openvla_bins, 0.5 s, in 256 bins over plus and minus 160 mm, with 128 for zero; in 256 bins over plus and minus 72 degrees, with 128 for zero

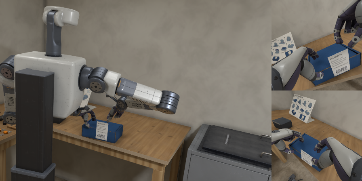R -166 178 1729, -52 80 29, 7 -29 95, 25, tips 15 28 124, 23 68 125, 6 68 125, -10 40 66, -21 39 60. L -282 203 1779, 30 83 47, -29 55 -79, 55, tips 15 -12 124, 24 -82 125, 6 -82 125, -10 -40 66, -22 -39 60. Base. Camera 1630, 10 -96 -26

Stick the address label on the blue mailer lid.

119 128 127 124 141 138 74 128 128 128 128 128 128 128 128 128 128 128 128 128 128 128 134 135 131 128 128 128 147 128 128 128 128 128 128 128 128 128 128 128 128 128 128 128 128 128 128
